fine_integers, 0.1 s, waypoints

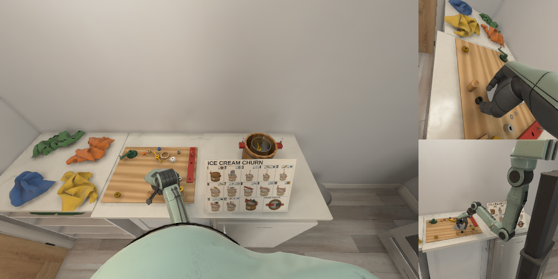R 545 56 70, 0 0 -100, 91 41 0, 20, tips 19 29 148, 20 84 150, 8 52 89, -13 49 79. Base. Head -25 49. Camera 101 -33 872, 60 -28 -75, -43 -90 0
54541,5622,6974,16987,26399,37,2039,1918,2883,14842,1979,8428,15040,800,5236,8928,-1337,4854,7948,0,0,0,-4433,8486

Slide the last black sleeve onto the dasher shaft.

54595,5614,3601,17034,26368,49,2039,1930,2871,14844,1964,8316,15031,787,5238,8976,-1339,4876,7836,75,1,5,-4270,8486
